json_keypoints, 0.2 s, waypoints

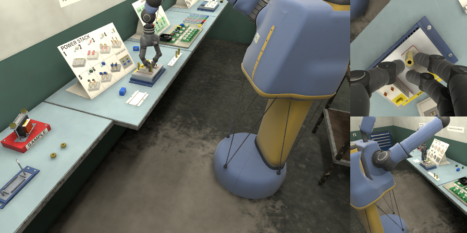R 738 -106 929, 0 0 -100, 94 33 0, 7, tips 0 -18 177, 15 18 179, -15 6 175. Base. Camera 751 1185 1579, -10 -77 -63, -99 11 3
{"arm": {"points": [738.9, -105.8, 1049.2, 725.5, -110.1, 929.3, 751.3, -101.1, 929.2], "thumb": [0.0, -17.6, 176.7], "index": [15.2, 18.3, 178.5], "middle": [-15.2, 6.1, 174.8]}, "base": [0.0, 0.0, 0.000]}

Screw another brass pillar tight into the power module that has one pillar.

{"arm": {"points": [742.4, -104.8, 1049.4, 728.4, -117.0, 929.4, 755.0, -92.3, 929.3], "thumb": [0.0, -21.1, 176.7], "index": [15.2, 20.3, 178.6], "middle": [-15.2, 17.3, 177.4]}, "base": [0.0, -0.1, 0.000]}
